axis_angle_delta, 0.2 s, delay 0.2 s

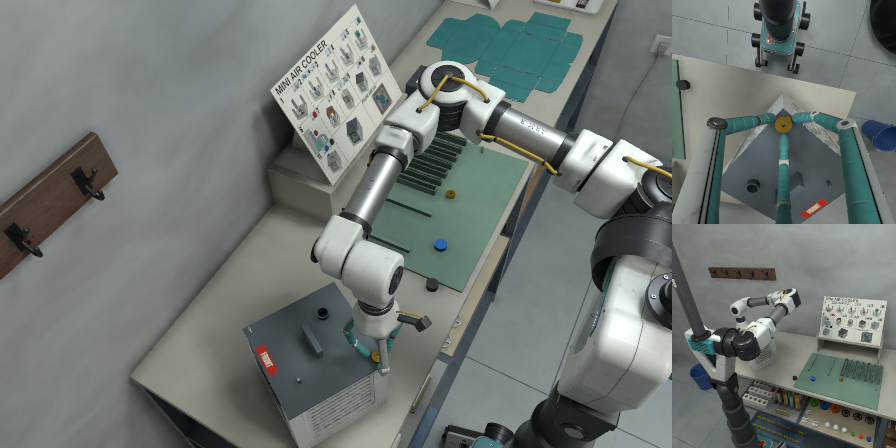R 366 91 226, 0 0 -100, 34 94 0, 31, tips 0 -22 200, 18 11 200, -20 11 200. Base. Camera 146 506 1217, 36 -52 -78, -87 -49 -7

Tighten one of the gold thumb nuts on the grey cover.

position: 0.0 0.0 -0.4; rotation: 0.01 -0.06 -1.00 7.0; gripper: 0.6; thumb: 0.0 1.5 -0.4; index: -1.8 -1.1 -0.6; middle: 1.9 -1.1 -0.6
base: 0.0 0.0 0.0
